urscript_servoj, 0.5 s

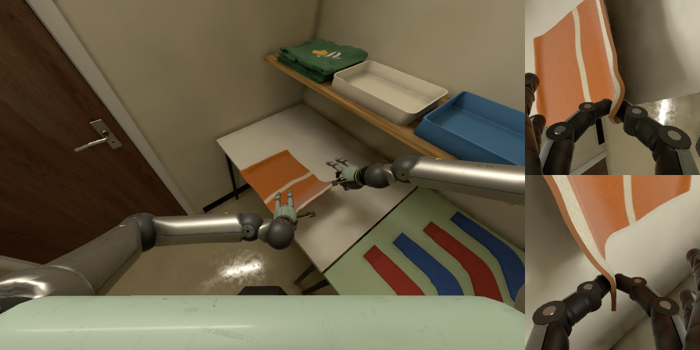R joints 88 64 -122 105 -23 -24 98, 596 -336 905, 56 10 -82, 76 32 56, 0, tips 0 -10 144, 23 78 145, 0 7 148, -23 78 145. L joints 40 18 -87 113 -16 -80 119, 434 -105 903, 61 -26 -75, -79 -25 -55, 0, tips 0 10 146, 23 -78 145, 0 -6 147, -23 -78 145. Torso joints 826. Base. Head 0 53. Camera 129 -3 1545, 61 0 -80, 0 -100 0
servoj([1.5365, 1.1094, -2.1377, 1.8280, -0.4084, -0.4108, 1.7136]) # right
rq_move(255) # right
set_thumb([0.000, -0.010, 0.144]) # right
set_index([0.023, 0.078, 0.145]) # right
set_middle([0.000, 0.007, 0.148]) # right
set_ring([-0.023, 0.078, 0.145]) # right
servoj([0.7043, 0.3165, -1.5200, 1.9694, -0.2738, -1.3876, 2.0700]) # left
rq_move(255) # left
set_thumb([0.000, 0.010, 0.146]) # left
set_index([0.023, -0.078, 0.145]) # left
set_middle([0.000, -0.006, 0.147]) # left
set_ring([-0.023, -0.078, 0.145]) # left
set_torso([0.826])
set_base([0.000, 0.000, 0.0000])
set_head([-0.0005, 0.9182])

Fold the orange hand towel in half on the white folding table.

servoj([1.4411, 1.1475, -2.1186, 1.8107, -0.3920, -0.4101, 1.6707]) # right
set_thumb([0.000, 0.023, 0.123]) # right
set_middle([0.000, -0.042, 0.106]) # right
servoj([0.7422, 0.2614, -1.6817, 1.9005, -0.1677, -1.3380, 2.1385]) # left
set_thumb([0.000, -0.024, 0.122]) # left
set_middle([0.000, 0.041, 0.106]) # left
set_torso([0.825])
set_base([0.000, 0.000, 0.0003])
set_head([-0.0031, 0.9182])
